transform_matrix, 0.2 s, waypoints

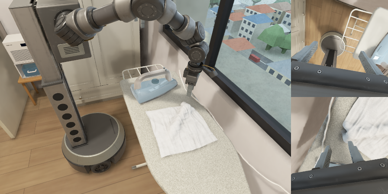R 540 -526 972, 0 0 -100, -72 -70 0, 45. L 457 -29 1151, 0 0 -100, 0 -100 0, 110. Camera 94 -1071 1530, 27 70 -67, 93 -36 -1
right matrix: 0.697 -0.717 -0.002 0.540 -0.717 -0.697 -0.002 -0.526 0.000 0.003 -1.000 0.972; gripper: 0.045
left matrix: 1.000 0.000 0.000 0.457 0.000 -1.000 0.001 -0.029 0.000 -0.001 -1.000 1.151; gripper: 0.110

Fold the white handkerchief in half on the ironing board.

right matrix: 0.739 -0.673 -0.002 0.544 -0.673 -0.739 -0.002 -0.527 0.000 0.003 -1.000 0.952
left matrix: 1.000 0.000 -0.001 0.457 0.000 -1.000 0.001 -0.029 -0.001 -0.001 -1.000 1.151
